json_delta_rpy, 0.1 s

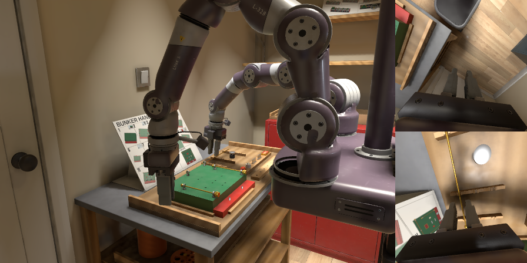R 592 -373 67, 10 0 -99, -99 0 -10, 23. L 347 275 180, 0 0 -100, -40 92 1, 20. Base. Camera -60 756 494, 53 -81 -24, -84 -54 -3

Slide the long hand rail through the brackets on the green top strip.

{"right": {"position": {"x": 0.0, "y": 0.1, "z": -0.3}}}
